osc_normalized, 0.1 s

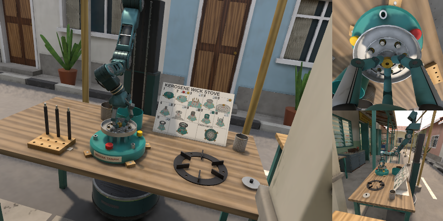R 473 162 138, 0 -1 -100, 51 -86 1, 21, tips 0 -19 151, 16 9 152, -16 9 152. Base. Camera 1309 621 595, -89 -26 -36, -32 94 12

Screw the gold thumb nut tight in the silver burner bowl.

[0.000, 0.000, 0.000, 0.000, -0.006, -0.339, 0.92, 0.000, 0.008, -0.008, -0.008, -0.005, -0.007, 0.009, -0.004, -0.008, 0.000, 0.000, 0.000]
